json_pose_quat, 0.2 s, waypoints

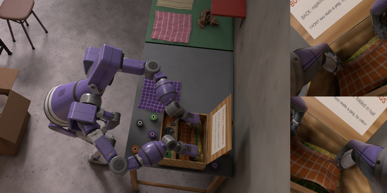R 697 -241 844, 21 0 -98, 98 0 21, 0, tips 16 42 123, 21 56 125, 5 55 124, -13 52 122. L 697 -66 843, 20 0 -98, -98 0 -20, 0, tips 15 -36 126, 20 -49 125, 5 -48 124, -13 -48 122. Base. Camera 524 -868 2583, -7 49 -87, 99 14 -1
{"right": {"position": [0.697, -0.241, 0.844], "rotation": [0.074, 0.703, 0.704, 0.073], "gripper": 0.000, "thumb": [0.016, 0.042, 0.123], "index": [0.021, 0.056, 0.125], "middle": [0.005, 0.055, 0.124], "ring": [-0.013, 0.052, 0.122]}, "left": {"position": [0.697, -0.066, 0.843], "rotation": [0.072, -0.703, 0.704, -0.072], "gripper": 0.000, "thumb": [0.015, -0.036, 0.126], "index": [0.020, -0.049, 0.125], "middle": [0.005, -0.048, 0.124], "ring": [-0.013, -0.048, 0.122]}, "base": [0.000, 0.000, 0.000]}

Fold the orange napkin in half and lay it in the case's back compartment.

{"right": {"position": [0.707, -0.241, 0.832], "rotation": [0.084, 0.701, 0.703, 0.080], "thumb": [0.016, 0.048, 0.121], "index": [0.020, 0.050, 0.123]}, "left": {"position": [0.707, -0.067, 0.831], "rotation": [0.079, -0.702, 0.703, -0.082], "thumb": [0.017, -0.053, 0.120], "index": [0.020, -0.041, 0.122], "middle": [0.004, -0.047, 0.124]}}
